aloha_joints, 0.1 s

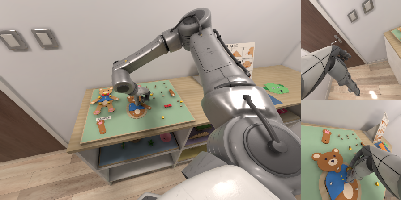R joints 101 58 -109 106 -99 92 -32, 546 -282 39, 0 0 -100, 14 -99 0, 2, tips 18 38 123, 19 64 124, 7 48 73, -11 44 66. L joints 59 78 -14 122 81 -103 51, 564 369 334, 0 0 -100, -100 0 0, 104, tips 9 10 133, 25 -112 135, 6 -113 135, -11 -113 131. Torso joints 594. Base. Head -35 42. Camera 124 -47 499, 61 -43 -67, -57 -82 0
[1.022, 1.357, -0.237, 2.127, 1.421, -1.797, 0.887, 1.00, 0.009, 0.010, 0.133, 0.025, -0.112, 0.135, 0.006, -0.113, 0.135, -0.011, -0.113, 0.131, 1.758, 1.014, -1.906, 1.853, -1.720, 1.600, -0.564, 0.02, 0.018, 0.038, 0.123, 0.019, 0.064, 0.124, 0.007, 0.048, 0.073, -0.011, 0.044, 0.066, 0.594, 0.000, 0.000, 0.000, -0.612, 0.733]

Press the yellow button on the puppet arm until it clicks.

[1.023, 1.357, -0.237, 2.127, 1.421, -1.797, 0.887, 1.00, 0.009, 0.010, 0.133, 0.025, -0.112, 0.135, 0.006, -0.113, 0.135, -0.011, -0.113, 0.131, 1.758, 1.014, -1.906, 1.853, -1.720, 1.600, -0.564, 0.04, 0.018, 0.036, 0.123, 0.018, 0.066, 0.124, 0.007, 0.047, 0.078, -0.011, 0.043, 0.071, 0.594, 0.000, 0.000, 0.000, -0.611, 0.733]
